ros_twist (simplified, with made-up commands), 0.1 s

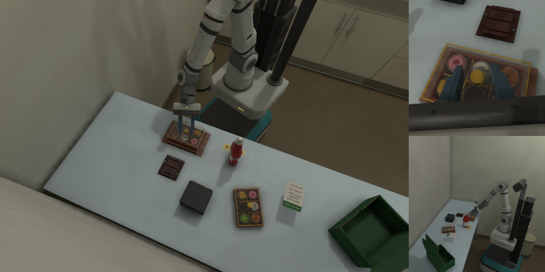R 515 43 759, 60 47 -65, 63 -78 1, 38. Base. Camera 841 390 1618, -37 -28 -88, -65 76 3

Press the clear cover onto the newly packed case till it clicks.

twist: {linear: {x: 0.001, y: 0.000, z: 0.035}, angular: {x: 0.00, y: 0.00, z: 0.00}}
gripper: {position: 0.038}
cmd_vel: {linear: {x: 0.000, y: 0.000}, angular: {z: 0.00}}
